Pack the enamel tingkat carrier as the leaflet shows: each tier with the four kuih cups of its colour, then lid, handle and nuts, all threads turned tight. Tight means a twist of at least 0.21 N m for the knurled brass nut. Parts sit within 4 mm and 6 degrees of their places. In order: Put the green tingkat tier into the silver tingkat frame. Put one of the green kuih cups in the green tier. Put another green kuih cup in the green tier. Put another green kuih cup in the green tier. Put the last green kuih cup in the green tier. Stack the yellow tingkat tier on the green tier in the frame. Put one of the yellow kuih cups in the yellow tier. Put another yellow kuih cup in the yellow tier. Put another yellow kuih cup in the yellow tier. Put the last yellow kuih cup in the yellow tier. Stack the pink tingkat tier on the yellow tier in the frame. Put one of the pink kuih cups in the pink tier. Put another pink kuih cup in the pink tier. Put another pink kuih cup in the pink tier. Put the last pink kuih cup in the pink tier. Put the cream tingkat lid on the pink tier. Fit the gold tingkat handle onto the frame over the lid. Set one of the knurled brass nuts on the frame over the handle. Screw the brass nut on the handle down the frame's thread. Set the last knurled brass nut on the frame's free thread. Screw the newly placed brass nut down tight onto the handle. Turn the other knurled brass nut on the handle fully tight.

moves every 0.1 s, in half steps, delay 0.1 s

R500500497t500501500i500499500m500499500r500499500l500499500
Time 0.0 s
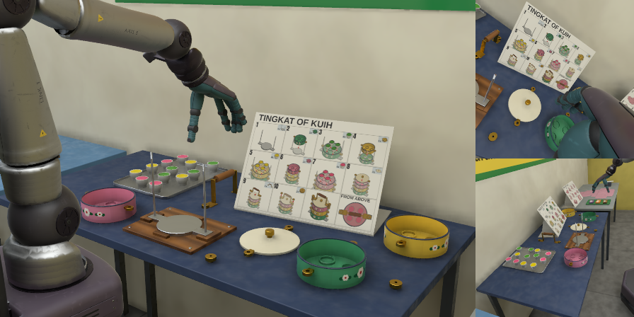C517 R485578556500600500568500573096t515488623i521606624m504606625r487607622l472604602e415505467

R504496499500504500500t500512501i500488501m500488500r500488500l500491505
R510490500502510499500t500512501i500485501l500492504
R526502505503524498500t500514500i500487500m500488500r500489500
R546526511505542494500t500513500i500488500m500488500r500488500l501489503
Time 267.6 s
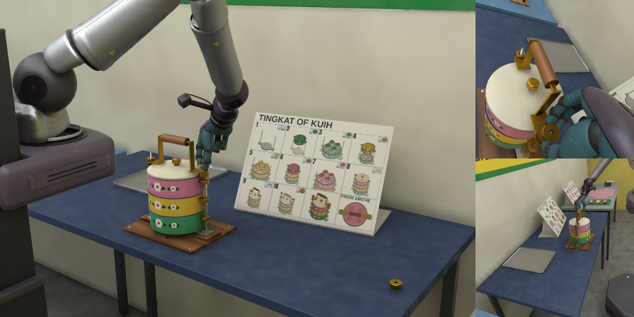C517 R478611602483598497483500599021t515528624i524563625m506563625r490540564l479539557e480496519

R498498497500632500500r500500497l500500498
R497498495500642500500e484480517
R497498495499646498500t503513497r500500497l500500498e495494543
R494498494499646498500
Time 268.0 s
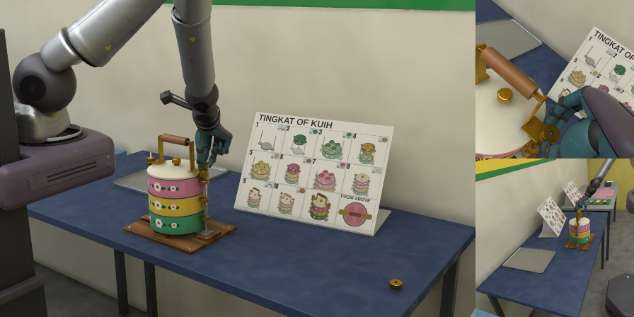C517 R478611602484598508547500588021t514527624i524562625m506563625r490540560l479539555e476491518

R494498494497646499500i499496499r500501498l500501498
R492498495497644499500e510522620
R492498495497628499500e507528615
R492498498496606498500r499501499l500501499e507532596
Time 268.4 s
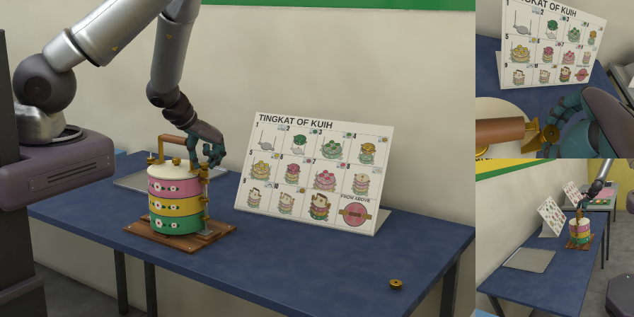C517 R478611602494598517597501526021t514527624i524562625m506563625r490540558l479540553e477493532

R492498498499568498500
R495498499499536498500
Rt503513497i499494499r500501499l500501499
hold
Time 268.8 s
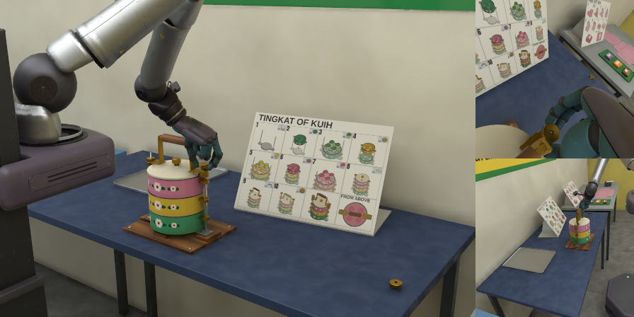C517 R478611602503598517598500479021t515528624i524563625m506563625r490541557l478541552e478497543

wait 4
R500498500
R502498499
hold
hold
R499498498500498500500t501506499i499497499m500497499
R499498498500492500500t500501500i500501500m500501500
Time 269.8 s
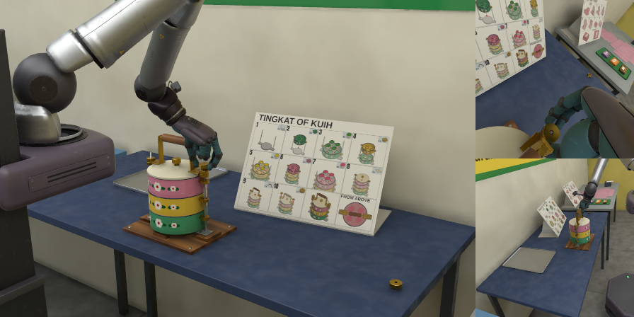C517 R478611602504599517597500478020t515528625i524563626m506564625r490542556l478542551e478497544

R499498498500478500500t500498500i500502500m500502500
R502498499500458500500t500496500i500504500m500504500
R503500498500422500500i500504500m500504500
R503500498500390500500i500505500r500500501l500500501e497474399
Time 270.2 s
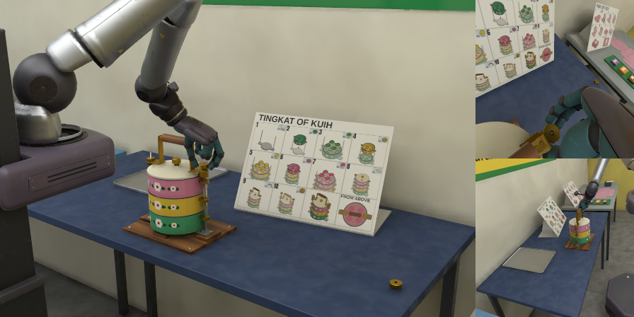C517 R478611602501599517600500492027t515524625i524567626m506567625r490542556l478542551e478496542

R503500498500366500500t500501500i500503500r500499504l501498503
R502498499501354502500i500501500l500499503
R502498499503350501500
R502498499502350499500r500500502l500500502
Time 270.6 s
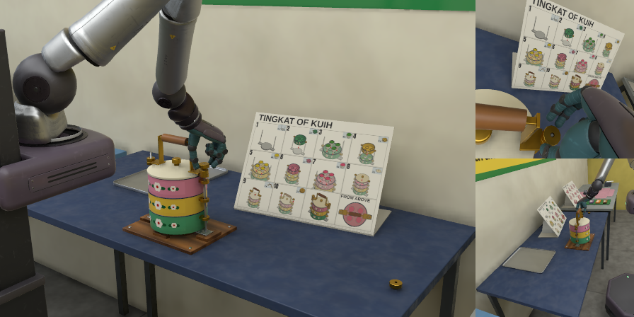C517 R478611603489598513580501560031t515523625i524570626m506569625r490541560l478541554e476491526

R502498496502350499500t500502499r500500502
R502498496502352499500r500500502
R501500495500368500500e528534511
R501500495500392500500t499503499l501499501
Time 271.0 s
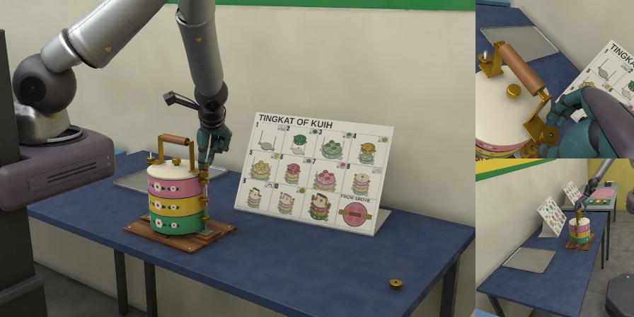C517 R478611603483599501509500600031t516523624i524570626m506569625r490541562l478541556e477492518

R500500496498428501500
R499498498t499500500r500500501
Ri499499500r500500502l500500502
Rt500499501r500500502
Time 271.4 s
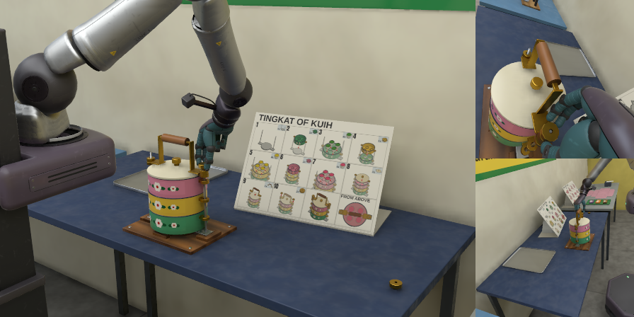C517 R478611602484599494470501595029t515525624i524570626m506569625r490541563l479540557e480496522

Rr500500502
Rl500500501
R497500499503502501500t500506500i500493500m500495500r500499501l501499501
R496500500503506501500
R496500500503508501500t500506500i500493500m500495500
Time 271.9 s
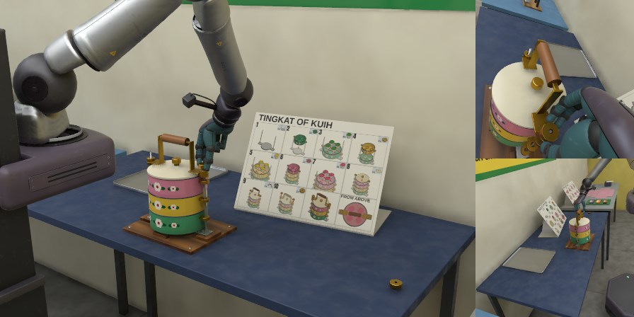C517 R478611602484598494469500595024t515527625i524566626m506566626r490540566l479539559e480497522

R497500499501510502500t500500499i500499499m500495500
R497500499500518500500t501503499i500495499m500499500
R499500498500532500500t501508498i499493498m500498498r500501499
R498500497500560500500t502513497i499492498m500496498r500500497l500500498
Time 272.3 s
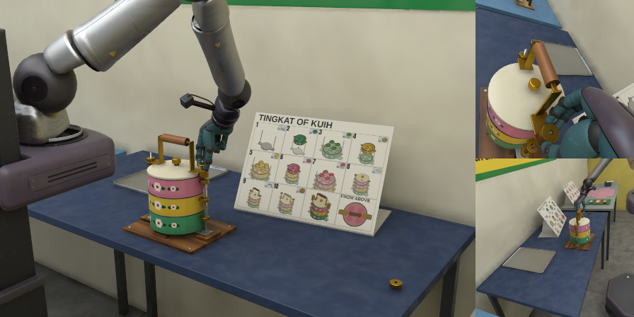C517 R478611602483598496477500597022t514526625i524564626m506564626r490540566l479539559e480497521

R498500497502596499500t503513497m500496498
R497498495500624500500t503511498i499494498m500497499r500500497l501500497
R495498496500640500500t503512497r500500497
R494500494500644500500t504514497i499494498m500497499r500500497l501501497e501496521
